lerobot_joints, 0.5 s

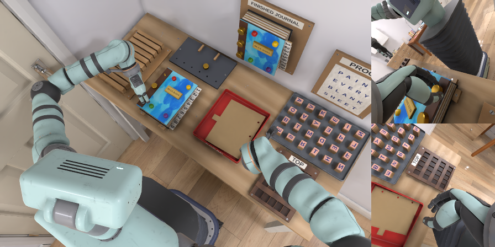R joints 134 74 -126 132 -88 59 -15, 394 -159 162, 29 64 -71, -28 -65 -70, 20, tips 13 23 104, 20 56 105, 5 56 105. L joints 46 69 -38 96 148 -107 -52, 422 286 61, 0 -1 -100, 46 89 -1, 16, tips 15 -25 104, 20 -54 105, 5 -55 105. Torso joints 242. Base. Camera 163 -223 1029, 24 29 -92, 54 -83 -12
{"right_j1.pos": 133.6, "right_j2.pos": 73.6, "right_j3.pos": -125.9, "right_j4.pos": 131.9, "right_j5.pos": -87.5, "right_j6.pos": 59.0, "right_j7.pos": -14.6, "right_grip.pos": 25, "right_thumb_x.pos": 13.0, "right_thumb_y.pos": 23.4, "right_thumb_z.pos": 104.0, "right_index_x.pos": 19.6, "right_index_y.pos": 56.2, "right_index_z.pos": 104.9, "right_middle_x.pos": 5.4, "right_middle_y.pos": 55.9, "right_middle_z.pos": 105.4, "left_j1.pos": 46.1, "left_j2.pos": 68.8, "left_j3.pos": -37.9, "left_j4.pos": 95.6, "left_j5.pos": 147.8, "left_j6.pos": -107.2, "left_j7.pos": -52.0, "left_grip.pos": 20, "left_thumb_x.pos": 15.0, "left_thumb_y.pos": -25.3, "left_thumb_z.pos": 104.2, "left_index_x.pos": 20.2, "left_index_y.pos": -53.6, "left_index_z.pos": 104.8, "left_middle_x.pos": 5.2, "left_middle_y.pos": -54.9, "left_middle_z.pos": 105.3, "t1.pos": 242.4, "forward.pos": 0.0, "left.pos": 0.0, "turn_left.pos": 0.0}

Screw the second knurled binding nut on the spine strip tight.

{"right_j1.pos": 133.6, "right_j2.pos": 73.7, "right_j3.pos": -126.0, "right_j4.pos": 132.1, "right_j5.pos": -87.5, "right_j6.pos": 59.0, "right_j7.pos": -14.6, "right_grip.pos": 25, "right_thumb_x.pos": 13.0, "right_thumb_y.pos": 22.6, "right_thumb_z.pos": 103.8, "right_index_x.pos": 19.6, "right_index_y.pos": 56.1, "right_index_z.pos": 104.9, "right_middle_x.pos": 5.4, "right_middle_y.pos": 56.4, "right_middle_z.pos": 105.2, "left_j1.pos": 48.0, "left_j2.pos": 67.6, "left_j3.pos": -39.4, "left_j4.pos": 94.2, "left_j5.pos": 149.8, "left_j6.pos": -111.0, "left_j7.pos": -53.4, "left_grip.pos": 29, "left_thumb_x.pos": 15.4, "left_thumb_y.pos": -21.5, "left_thumb_z.pos": 104.6, "left_index_x.pos": 20.3, "left_index_y.pos": -58.1, "left_index_z.pos": 105.0, "left_middle_x.pos": 5.1, "left_middle_y.pos": -59.0, "left_middle_z.pos": 105.5, "t1.pos": 242.4, "forward.pos": 0.0, "left.pos": 0.0, "turn_left.pos": 0.0}
